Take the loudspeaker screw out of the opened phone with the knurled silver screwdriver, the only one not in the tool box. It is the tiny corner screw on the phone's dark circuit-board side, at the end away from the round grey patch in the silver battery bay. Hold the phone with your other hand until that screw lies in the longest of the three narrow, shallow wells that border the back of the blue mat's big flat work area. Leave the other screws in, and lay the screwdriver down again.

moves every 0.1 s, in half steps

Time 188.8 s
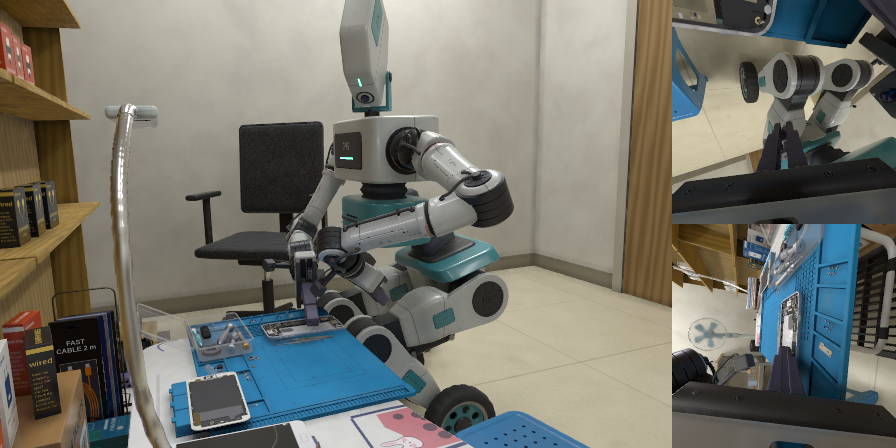C509 R485590496513534407495594534000e473569634 L525592536542563565434472570009e565526470

L499492496503500497500
L499484490510498492500
L500476481517498488500
L500468477523498486500
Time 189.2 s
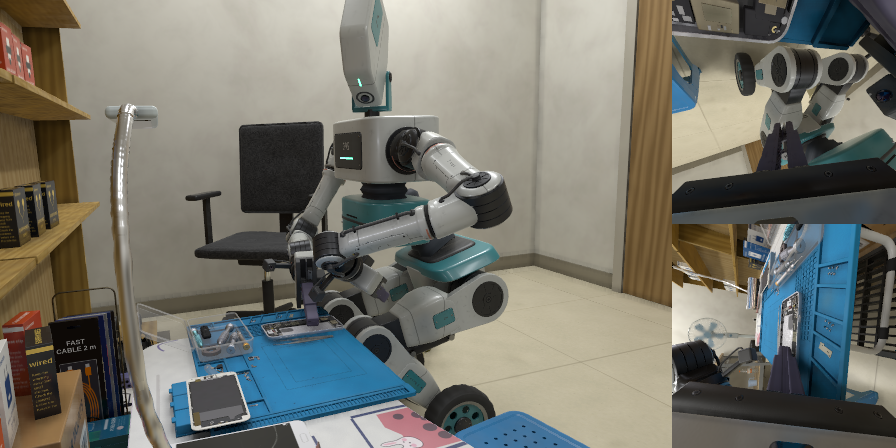C509 R485590496513534407495594534000e473569634 L525588533545554571431470566009e564527470

L499464477525498485500
L499466477522500484500
L498474482517500488500
L500484487512500492500
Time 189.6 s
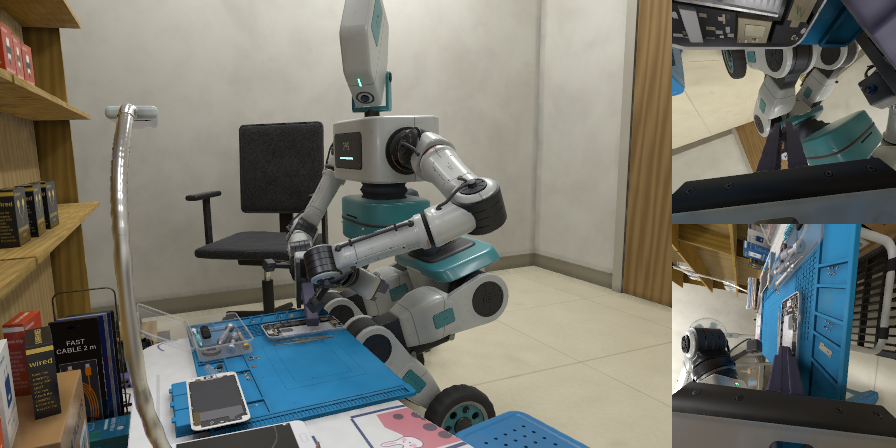C509 R485590496513534407495594534000e473569634 L524582529548539579428467561009e562530471

L501492496
hold
L500500500
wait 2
L494492496495500504500
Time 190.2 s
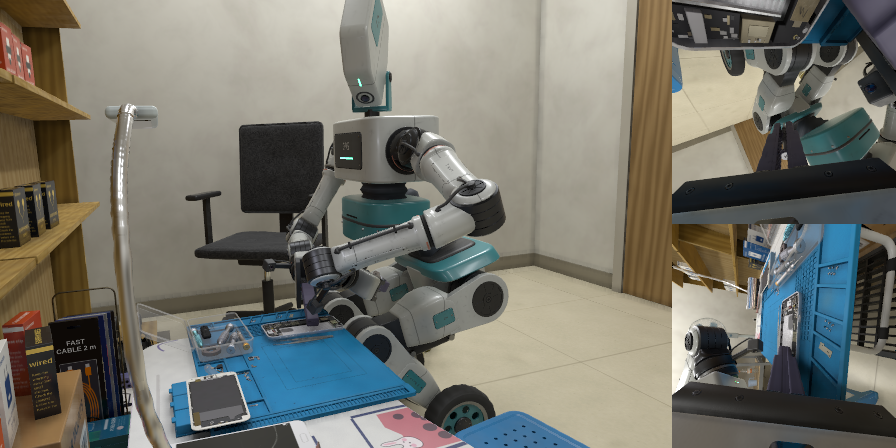C509 R485590496513534407495594534000e473569634 L524581528549537579428467560009e562530471

L486484490488502508500
L477476482479502513500
L469472479474502517500
L467474478473502520500
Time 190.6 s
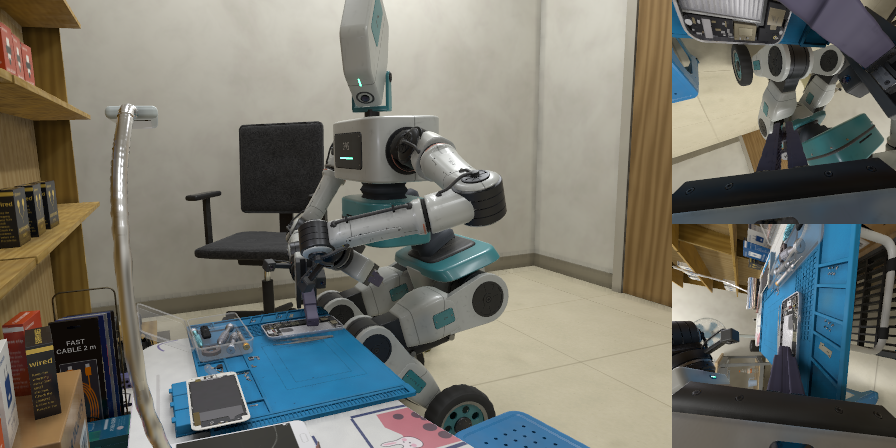C509 R485590496513534407495594534000e473569634 L520576525546552572432469566009e562525469

L466478476471502520500
L466482476471502520500
L467486478471502520500
L469490477471502520500
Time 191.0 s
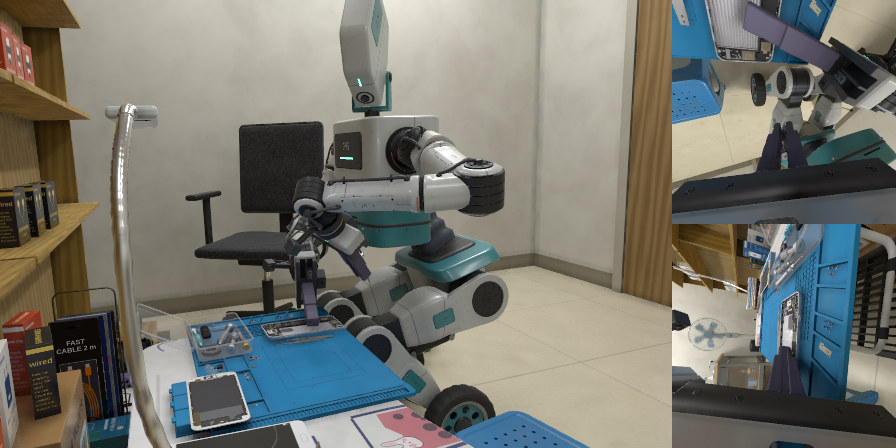C509 R485590496513534407495594534000e473569634 L513572520537574557437474574009e562521468

L469494479471502520500
L468498479471502520500
L468500479471504520500
L469506479472504518500e490494497
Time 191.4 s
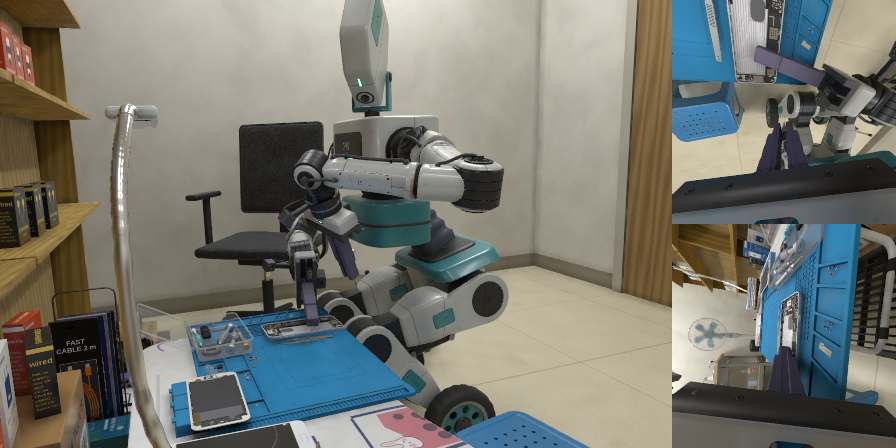C509 R485590496513534407495594534000e473569634 L506571515525589538443482580009e560520468

L469510479470502519500e495496498
L470514481471502520500
L473518482471504520500
L473522482473504520500
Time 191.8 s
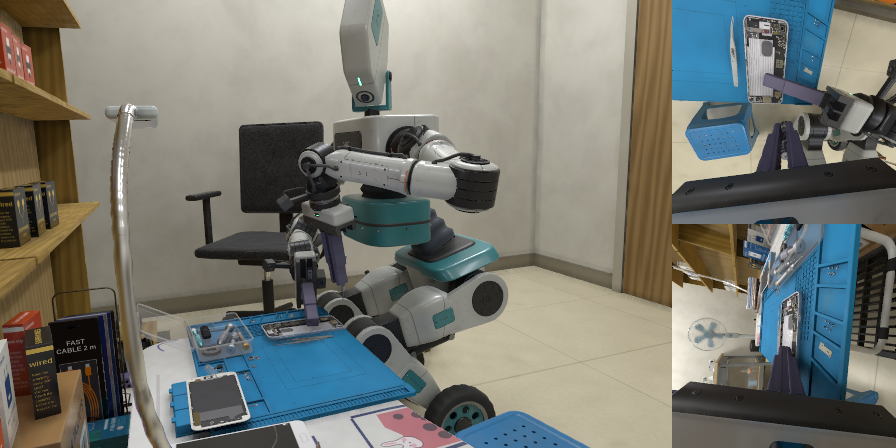C509 R485590496513534407495594534000e473568634 L499574511512598516446492584009e558520468

L476522485475502519500
L482520489480500515500
L487514494486500509500
L494510496493502504500
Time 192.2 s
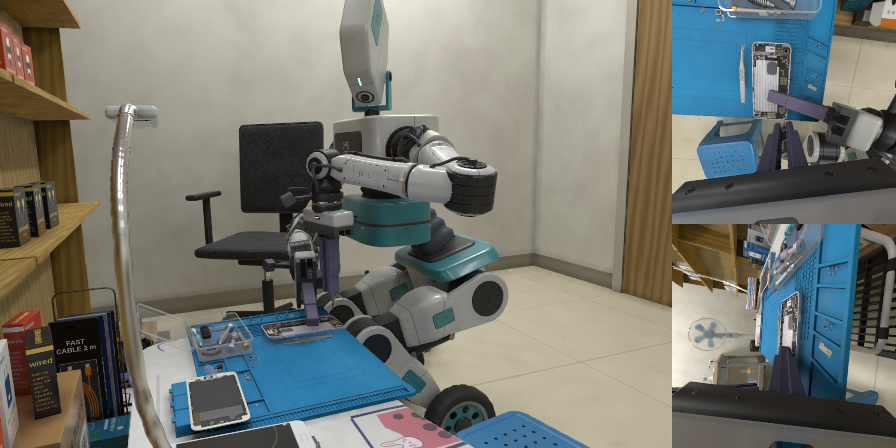C509 R485590496513534407495594534000e473568634 L495578508501600501447500585009e557522468

L499508498
L501506502
L501504502
L500504500
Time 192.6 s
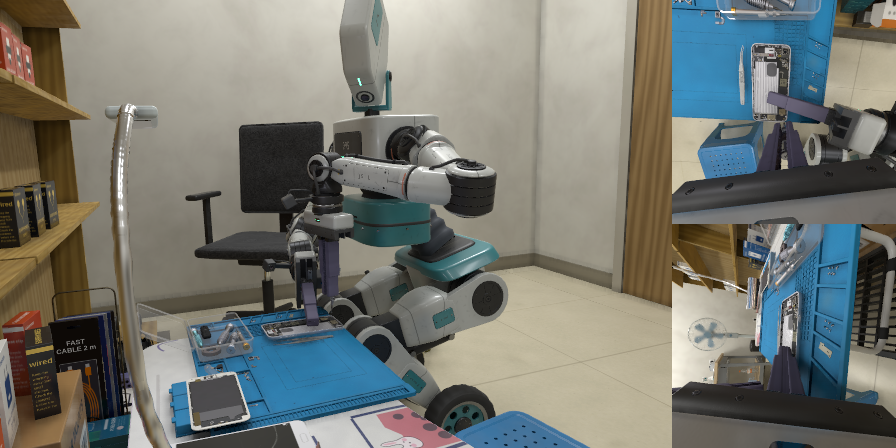C509 R485590496513534407495594534000e473568634 L495580508500600500448500586009e558522468

hold
hold
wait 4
L500502500
hold
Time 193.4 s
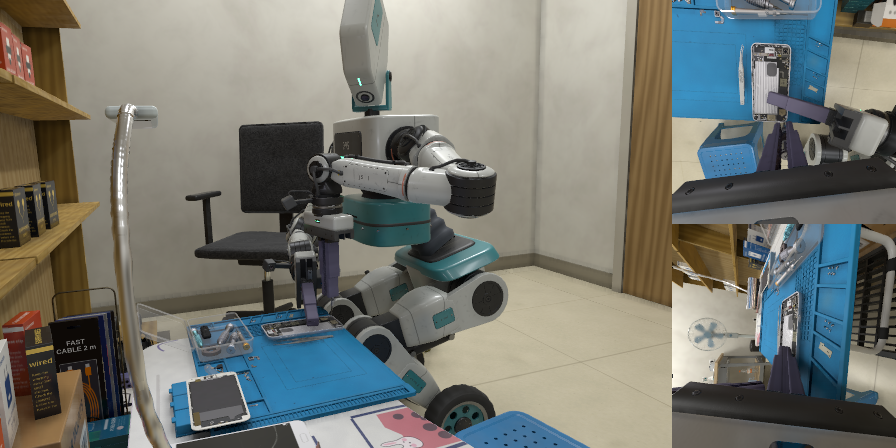C509 R485590496513534407495594534000e473568634 L495580508500600500448500586009e558522468

L501504502
hold
L500502500
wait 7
L498500501
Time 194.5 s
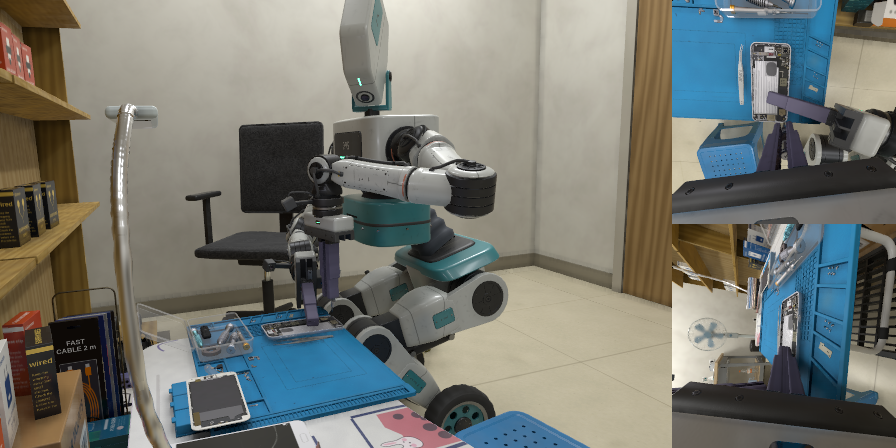C509 R485590496513534407495594534000e473568634 L495581508500600500448500586009e558522468

hold
L498500501
hold
L497500499
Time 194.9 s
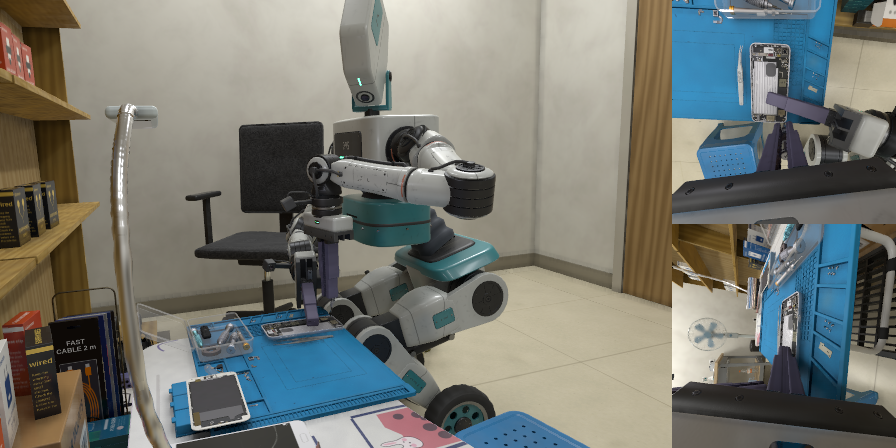C509 R485590496513534407495594534000e473568634 L494581508500600500448500586009e557523468

hold
L499500498
hold
L501500497
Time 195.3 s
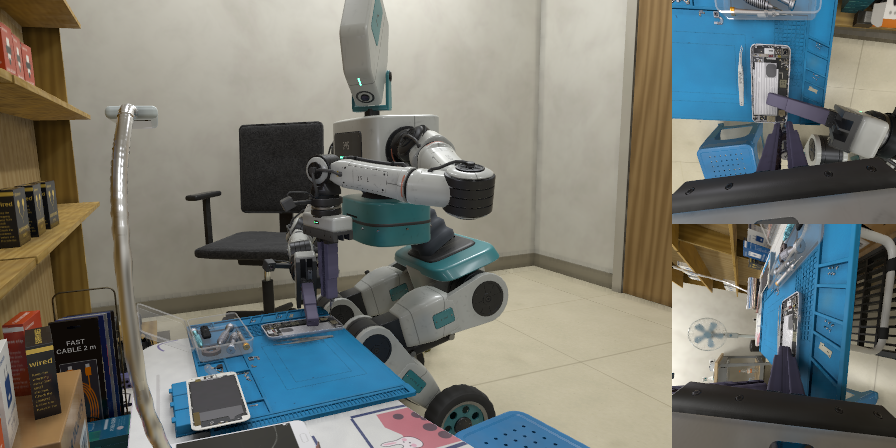C509 R485590496513534407495594534000e473568634 L494581508500600500448500586009e557523468

hold
L499500498
hold
hold
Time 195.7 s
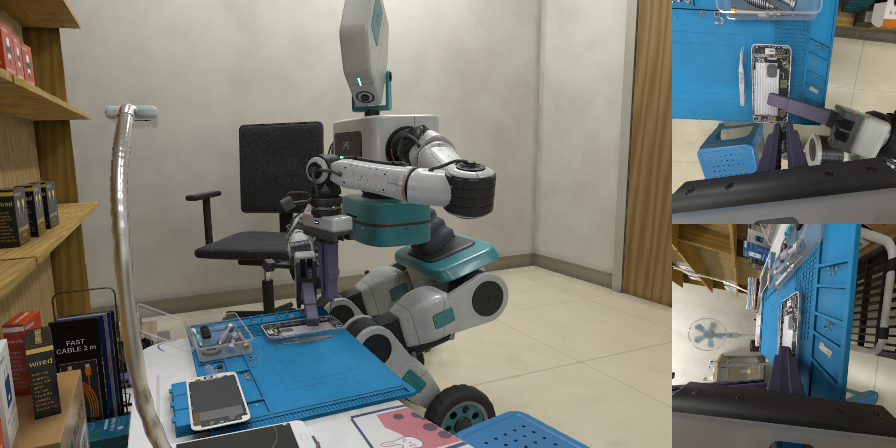C509 R485590496513534407495594534000e473568634 L494581508500600500448500586009e557523468

hold
hold
hold
L500502500
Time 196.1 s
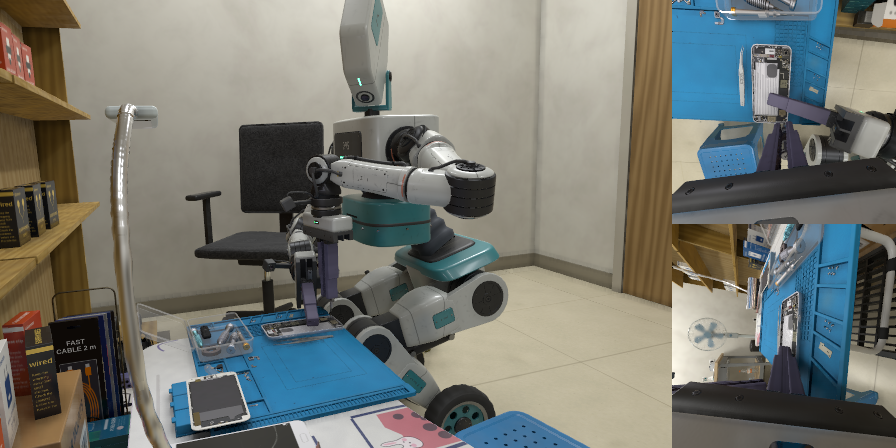C509 R485590496513534407495594534000e473568634 L494581508500600500448500586009e557523468

hold
hold
hold
hold
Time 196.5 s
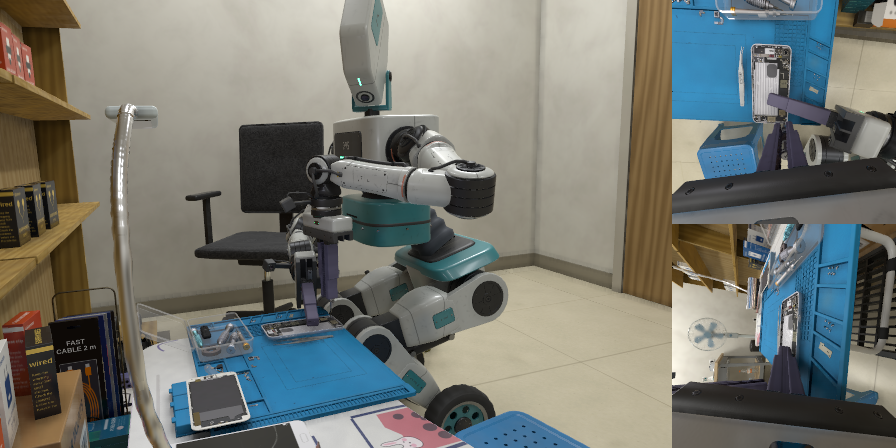C509 R485590496513534407495594534000e473568634 L494581508500600500448500586009e558523468

L499500498
L499498498
hold
L499498498
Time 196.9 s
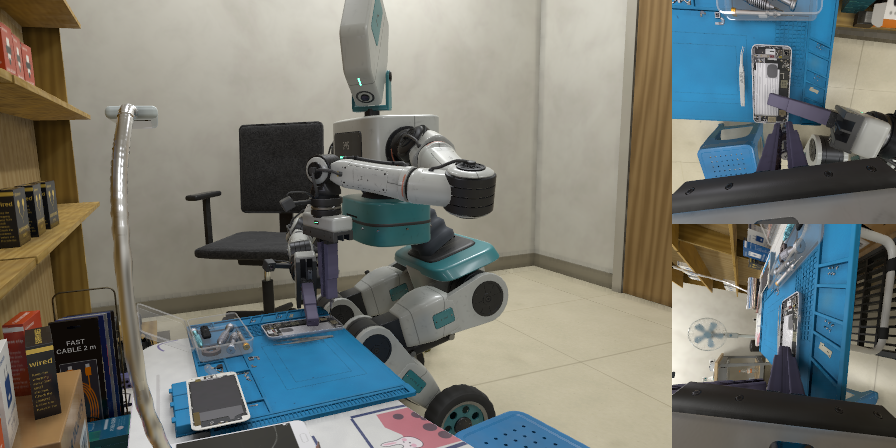C509 R485590496513534407495594534000e473568634 L494581507500600500448500586009e558522468

L497498499
hold
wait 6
L500498500
L500496500
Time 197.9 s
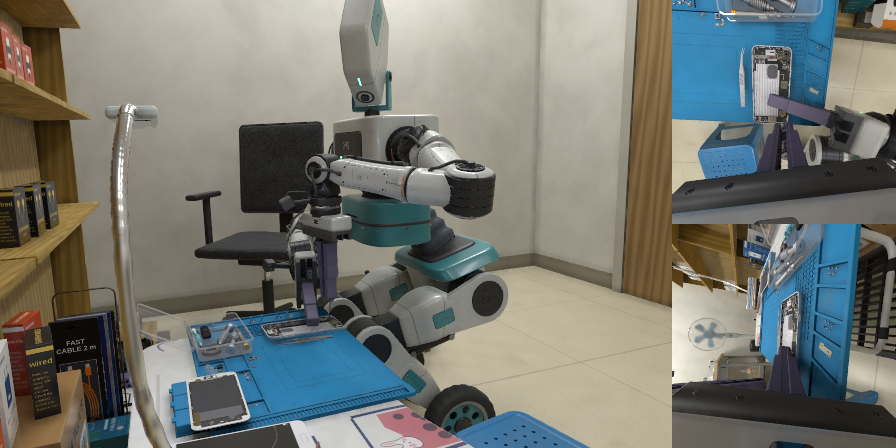C509 R485590496513534407495594534000e473568634 L494580507500600500448500586009e557523468

hold
L501498502
L499500504
L499500504
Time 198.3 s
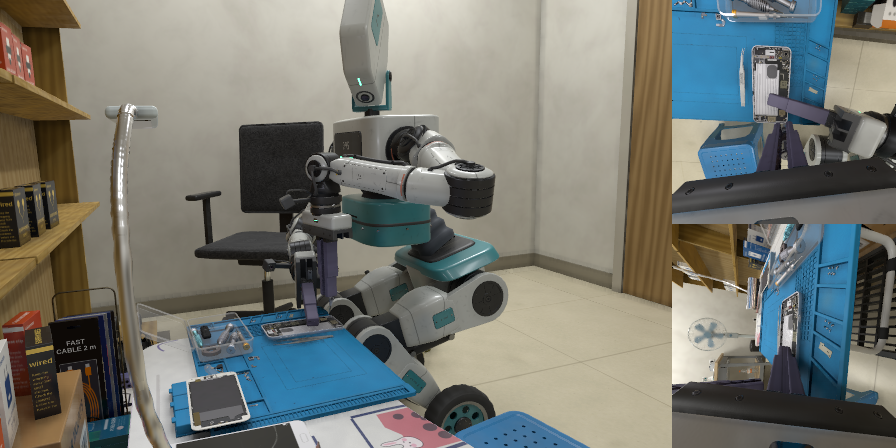C509 R485590496513534407495594534000e473568634 L494580508500600500448500586009e557523468

L501502502
hold
hold
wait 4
L500496500
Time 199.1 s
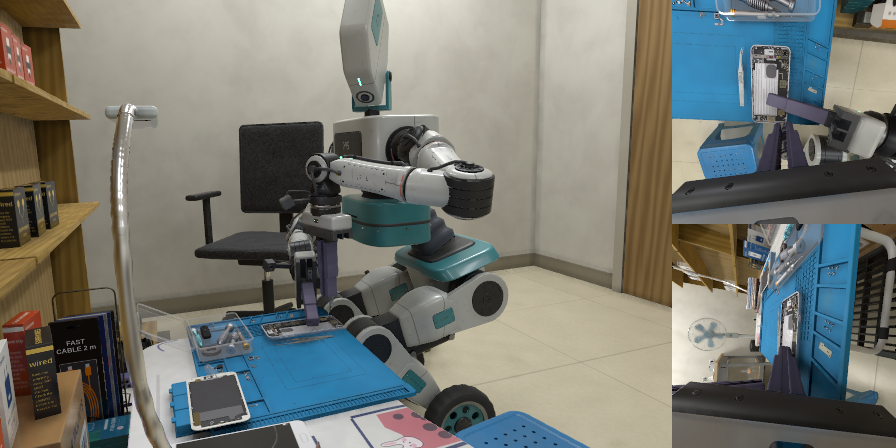C509 R485590496513534407495594534000e473568634 L494580508500600500448500586009e557523468

L501492502502500499500
L509490508507498496500
L518488517512498492500
L528486526521498487500
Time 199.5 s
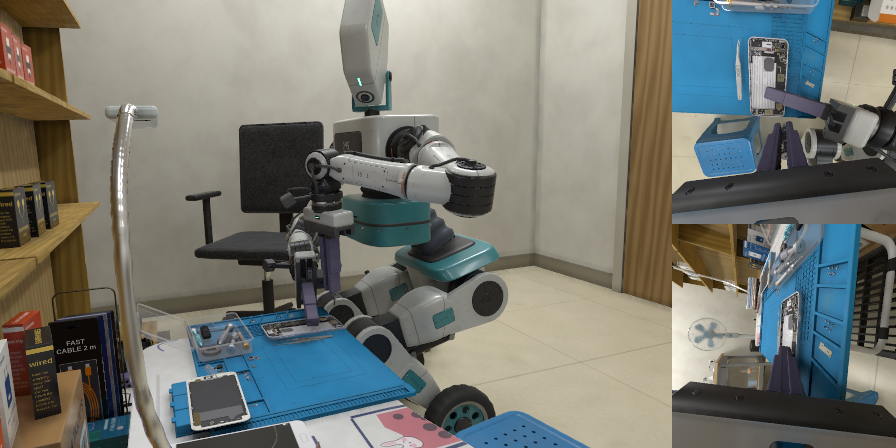C509 R485590496513534407495594534000e473568634 L497577511504600507447497585009e557522468

L537484534527498480500
L543490538529496480500
L545500539529496480500
L545508539531498479500
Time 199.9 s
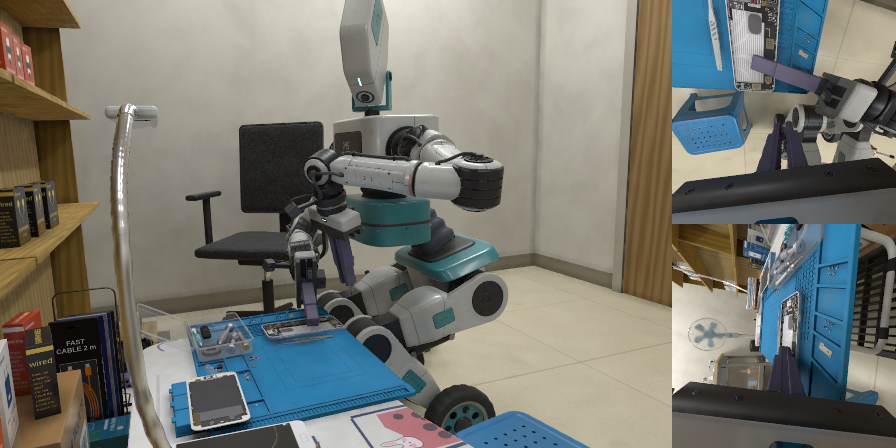C509 R485590496513534407495594534000e473568634 L506576519519594528444487582009e561520468

L543512540531498479500
L543518540531496479500
L545526539531496479500
L545534538529498480500
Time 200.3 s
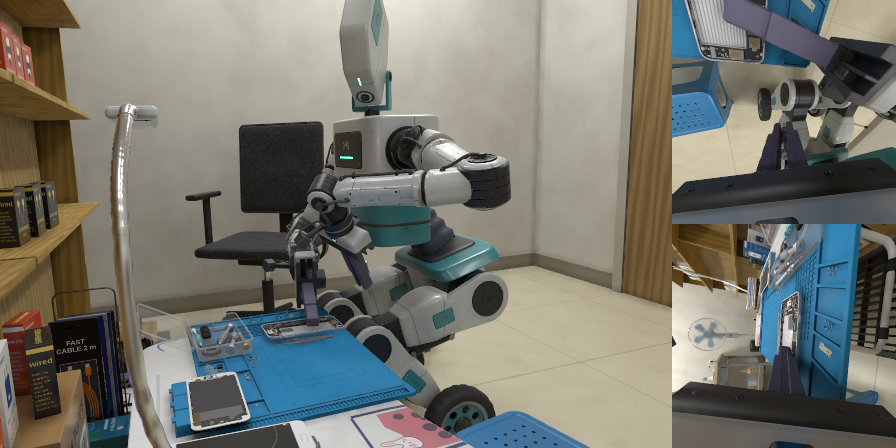C509 R485590496513534407495594534000e473568634 L516581528532581550439477576009e564519468

L543538538527498480500
L534538533522498484500
L528538526517498488500
L522536520513498489500
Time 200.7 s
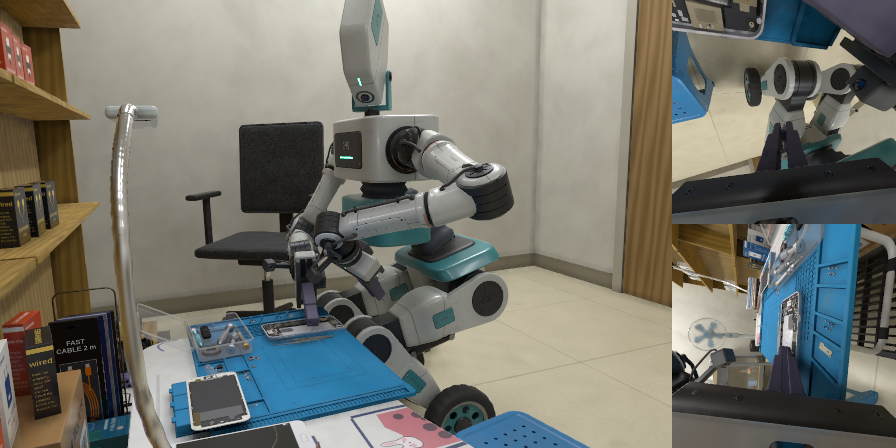C509 R485590496513534407495594534000e473568634 L523589535540567562435473571009e565523469

L518530515510498492500
L511516507505500496500
L503504503502500499500
hold
